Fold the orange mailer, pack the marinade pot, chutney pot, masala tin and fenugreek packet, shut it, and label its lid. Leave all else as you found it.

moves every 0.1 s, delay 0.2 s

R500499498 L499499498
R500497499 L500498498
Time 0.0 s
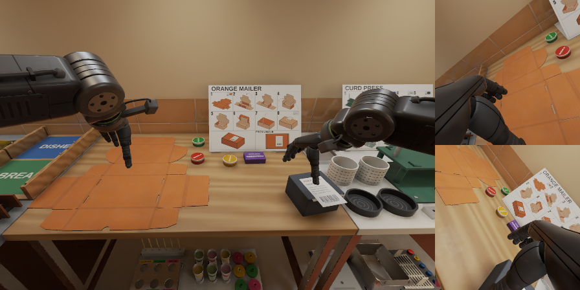C531 R550574348500600500460500592080t513490603i518589604m503590605r489590602l476588586e613532274 L446560347500600500540500408081t513510603i518411604m503410605r489410602l476412586e411513263 E476531

R500493499e500495501 L500493498e501495501
R499486499e500488502 L500486499e501488501
R499478498e500480501 L499478499e500480501
R499471498e500474501 L499471498e501474501
R500466498e500472501 L499466498e501471500
R500466498e500471501 L499466498e501471500
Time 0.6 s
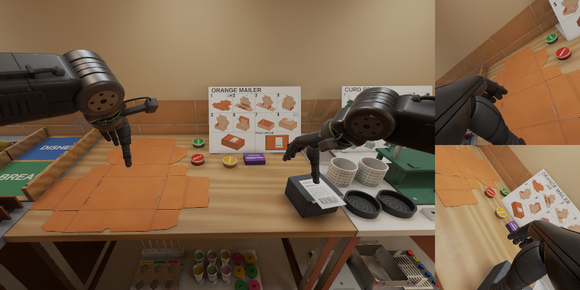C531 R550573348500600500460500592080t513490603i518589604m503590605r489590602l476588586e613530274 L446560347500600500540500408081t513510603i518411604m503410605r489410602l476412586e411512263 E476531

R500468498e500472501 L500468499e501471501
R499469499e500472502 L500470499e501471501
R499469499e500472502 L500470499e501471501
R499469499e500471502 L499470498e500471501
R499469498e500470501 L499469498e500471501
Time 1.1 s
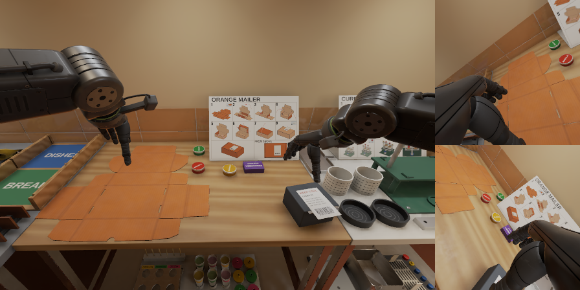C531 R550572348500600500460500592080t513490603i518589604m503590605r489590602l476588586e613530274 L446559347500600500540500408081t513510603i518411604m503410605r489410602l476412586e411511263 E476531

R500469498e500470501 L499469498e500471501
R500470498e500471501 L499470498e500471501
R500469498e500471501 L499469499e501471501
R499471499e500471501 L500471499e501471501
R499470498e500471501 L500470499e501471501
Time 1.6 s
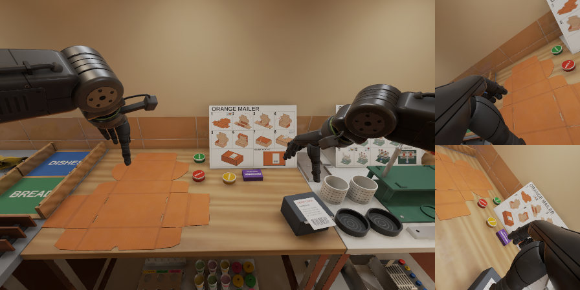C531 R550572348500600500460500592080t513490603i518589604m503590605r489590602l476588586e613530274 L446559347500600500540500408081t513510603i518411604m503410605r489410602l476412586e411511263 E476531

R499470498e500471501 L500470498e500471501
R500471498e500471501 L499471498e500471501
R500475498e500471501 L499475498e499472501
R500481498e500477501 L499481498e500478502
Re500486502
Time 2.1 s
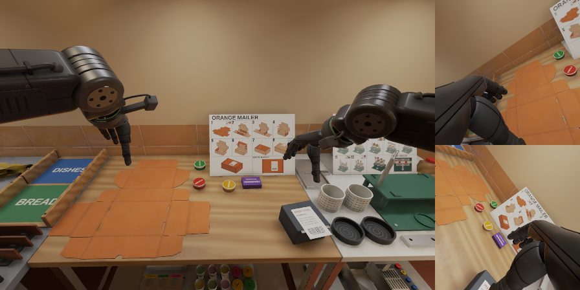C531 R550572348500600500460500592080t513490603i518589604m503590605r489590602l476588586e613530274 L446559347500600500540500408081t513510603i518411604m503410605r489410602l476412586e411511263 E476531

hold
R499497499
hold
hold
hold
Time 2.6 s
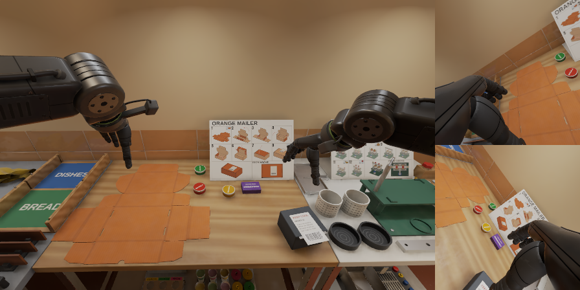C531 R550574348500600500460500592080t513490603i518589604m503590605r489590602l476588586e613532274 L446561347500600500540500408081t513510603i518411604m503410605r489410602l476412586e411513263 E476531

B500501499
B503506495
B508516487
B514527477
B519537468
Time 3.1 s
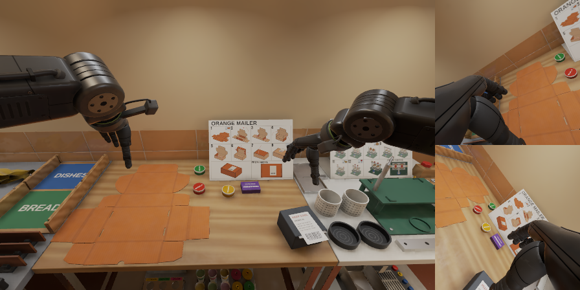C531 R549574348499600500460500592080t513490603i518589604m503590605r489590602l476588586e611532274 L445560347500600500540500408081t513510603i518411604m503410605r489410602l476412586e409513263 E476531

B524545461
B527552455
B530558450
B532561447
B533561447
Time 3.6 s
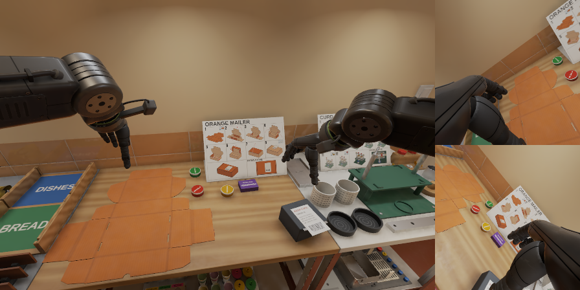C531 R549574348500600500460500592080t513490603i518589604m503590605r489590602l476588586e613532275 L445561347500600500540500408081t513510603i518411604m503410605r489410602l476412586e410513263 E476531

B533560448
B531557451
B528552455
B523545461
B518536468
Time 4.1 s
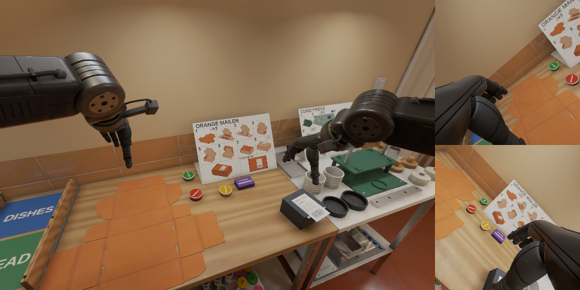C531 R550574348500600500460500592080t513490603i518589604m503590605r489590602l476588586e615532274 L446561347500600500540500408081t513510603i518411604m503410605r489410602l476412586e412513263 E476531

B513526477
B508516487
hold
hold
hold
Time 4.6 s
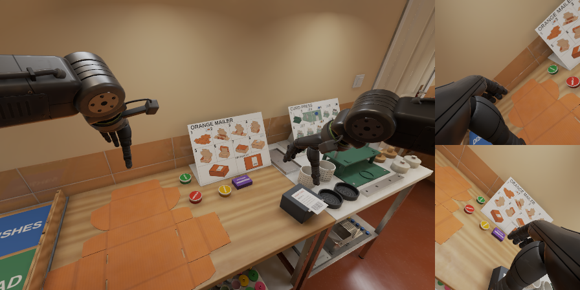C531 R550574348500600500460500592080t513490603i518589604m503590605r489590602l476588586e615532274 L446561347500600500540500408081t513510603i518411604m503410605r489410602l476412586e412513263 E476531

hold
hold
hold
hold
hold
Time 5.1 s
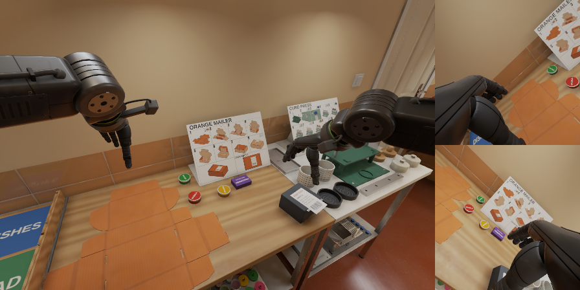C531 R550574348500600500460500592080t513490603i518589604m503590605r489590602l476588586e613532274 L446561347500600500540500408081t513510603i518411604m503410605r489410602l476412586e410513263 E476531

hold
hold
hold
hold
E500501
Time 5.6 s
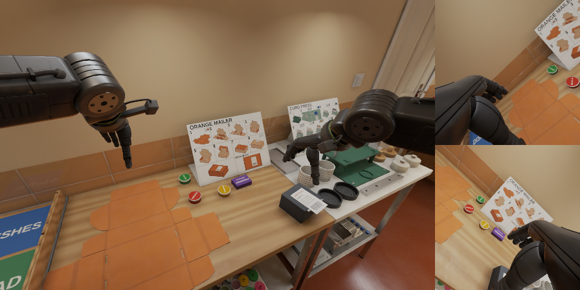C531 R550574348500600500460500592080t513490603i518589604m503590605r489590602l476588586e613532274 L446561347500600500540500408081t513510603i518411604m503410605r489410602l476412586e410513263 E476531

E509514
E524541
E542570
E551586
E547579
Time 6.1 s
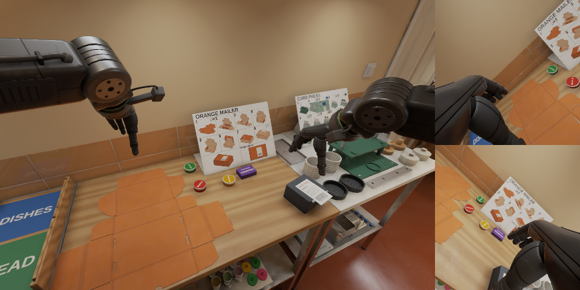C538 R558572345500600500467500594080t513490603i518589604m503590605r489590602l476588586e616529267 L454558352500600500533500406081t513510603i518411604m503410605r489410602l476412586e413510270 E480538

E532553
hold
hold
hold
hold
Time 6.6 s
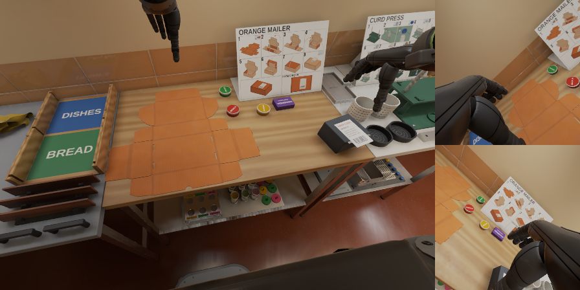C554 R576567337499600500483500599080t513490603i518589604m503590605r489590602l476588586e621524250 L475553361500600500517500402081t513510603i518411604m503410605r489410602l476412586e421505287 E490554

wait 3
Li499500500m500507500r500502500
Li497500500m500525495r500521501l501508504
Li496500500m501544478r501546487l503534504
Li496500500m502542461r502549465l506552486
Lm501524465r502531455l505542463
Lm501507481r501510469l502519464
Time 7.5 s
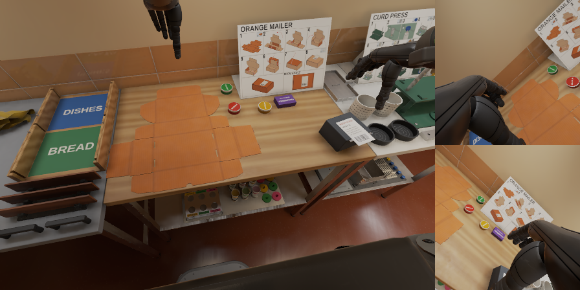C554 R577567337499600500483500599080t513490603i518589604m503590605r489590602l476588586e621524250 L475553361500600500517500401068t513510603i514411604m504449591r490447596l478437592e421505287 E490554

Lm500501494l500502479
Lr500499497
Lr500500499l500499497
Ri499500500m500493500r500498500 Lr500500499
Ri497500500m500474495r500479500l501492504 Lm500500499l501500499
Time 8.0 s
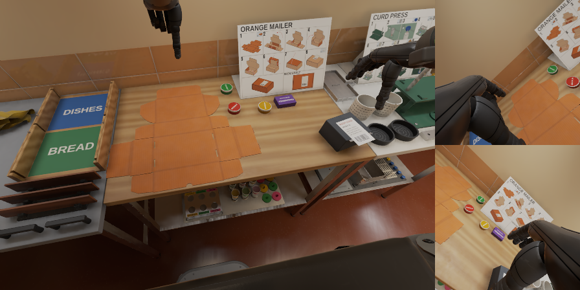C554 R577567337499600500483500599080t513490603i518589604m503590605r489590602l476588586e621524250 L475553361500600500517500401060t513511603i513412604m505463563r492466556l482467551e421505287 E490554

Ri496500500m501456478r501454487l503466504 Ll501500500
Ri496500500m502458461r502451465l506448486
Rm501476465r502470455l505458463
Rr501492471l502481464
Rr500499488l500499480
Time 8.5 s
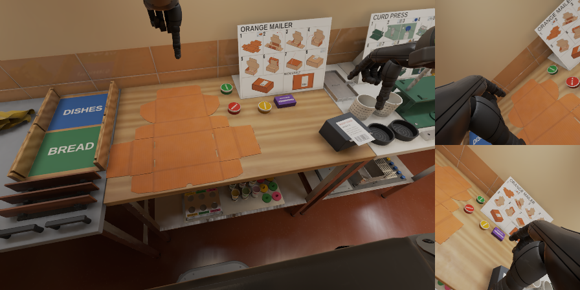C554 R577567337499600500483500599061t513490603i513589604m505538569r491534569l482534572e621524250 L475553361500600500517500401060t513511603i513412604m505463562r491467555l482467550e421505287 E490554

Rm500500498r500499496l500501493
Rr500500498
Rr500500499 L499503498499502499500
Rl500500499 L498510496496506498500
L497522493493512497500e484522508
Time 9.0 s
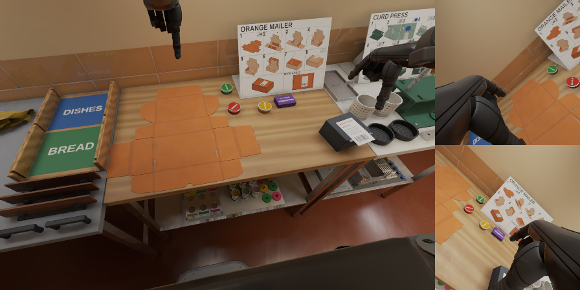C554 R577567337499600500483500599061t513489603i513589604m505537563r491534556l482533551e621524250 L475553361500600500517500401060t513511603i513412604m505463562r491467555l482467550e421505287 E490554

L495534490489519494500e473535511
L491545486487525492500e463550512
L486554483487531488500e455563509
L480560479489535486500e448574501
L472564476493537483500e445584492
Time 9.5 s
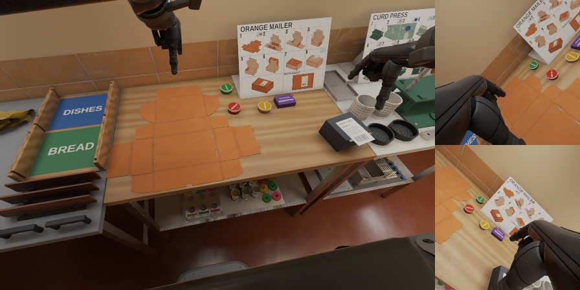C554 R577567337499600500483500599061t513489603i513589604m505537563r491534556l482533550e621524250 L474566357505599486492486401060t513511603i513412604m505463562r491467555l482467550e411518291 E490554

L462565473498536482500e443588479
Re500501502 L452567470503534483500e443590465
L443567467508531485500e446585450
L436566464513527488500e452576440
L432562461516523492500e458563432
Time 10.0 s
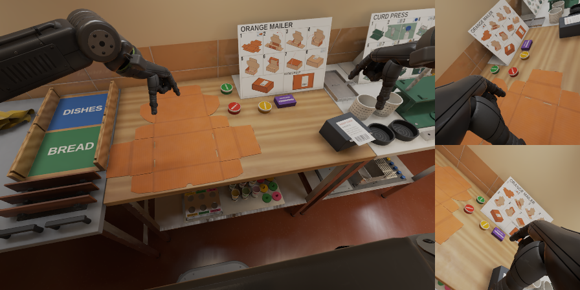C554 R577566337499600500483500599061t513489603i513589604m505537563r491534556l482533550e621524250 L461590347517596477446490417060t513511603i513412604m505463562r491467555l482467550e390550282 E490554

L431557459518520497500e464548428
L433550459519517502500e471533430
L438542460518515506500e477520435
L446533464516512508500e483510445
L457525470512510508500e487503455
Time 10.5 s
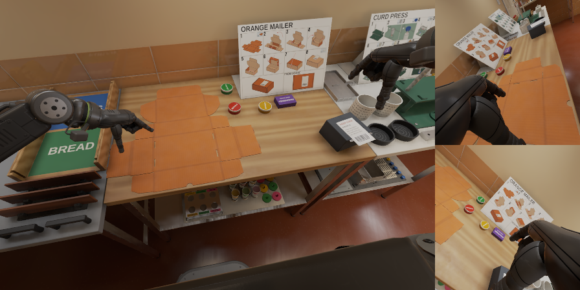C554 R577566337499600500483500599061t513489603i513589604m505537563r491534556l482533550e621524250 L436612334518598495425510434060t513511603i513412604m505463562r491467555l482467550e376569256 E490554

L468517477509508507500e492500468
L480511484
L489505491503503504500
hold
hold
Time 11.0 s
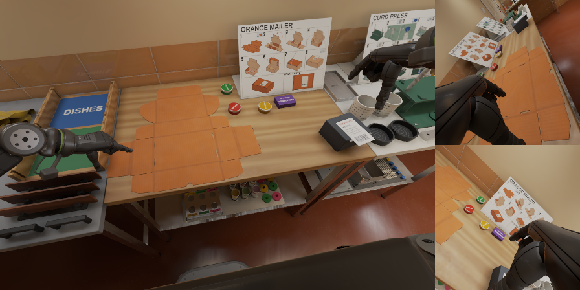C554 R577567337500600500483500599061t513489603i513589604m505537563r491534556l482533550e621525251 L423619326510599506418511443060t513511603i513412604m505463562r491467555l482467550e372570244 E490554

hold
hold
hold
hold
L500499498
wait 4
R500502499500499500500
R498509502499496501500e503511507
R494522506499490503500e506525514
